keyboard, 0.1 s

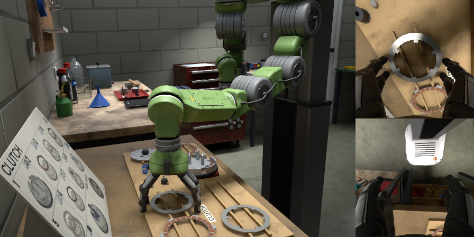R 197 374 1284, 0 100 0, 38 0 -93, 126, tips 18 -74 147, 18 74 147, -18 74 147, -18 -74 147. L -33 405 683, 0 100 0, 100 0 -8, 117, tips 18 67 146, 18 -66 147, -18 -66 147, -18 67 147. Base. Camera 430, -1 26 97, 100 4 0

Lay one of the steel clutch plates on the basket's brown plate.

L> x10 thumb 0 -1 0 index 0 1 0 middle 0 1 0 ring 0 -1 0
